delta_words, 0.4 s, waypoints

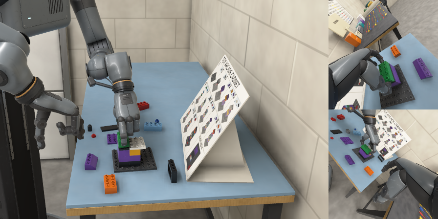R -230 423 810, 0 100 0, 90 0 44, 52, tips 17 0 124, 28 93 125, 6 44 75, -13 40 67. L -106 528 1026, 3 100 3, -31 -2 95, 38, tips 17 -9 118, 27 -81 116, 6 -45 63, -14 -43 56. Base. Camera 617, 1 39 92, 100 -2 0

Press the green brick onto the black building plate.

R right 1 ccw 1 open 1t500500499i500500500m500500500r500500499 L down 9 away 1 tipaway 0 close 15t505465492i498530489m500500500r500500500 B500500500
